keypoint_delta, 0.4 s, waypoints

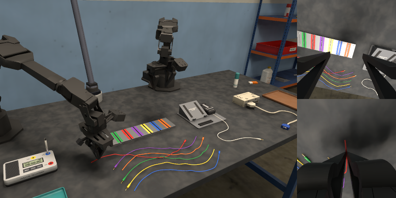R -150 499 610, 7 100 7, -68 0 74, 2. L 64 358 905, -5 100 1, 76 3 65, 66. Camera 539, 1 42 91, 100 -3 0

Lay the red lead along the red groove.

R478478572495500489514501490 L500500500500500500500500500
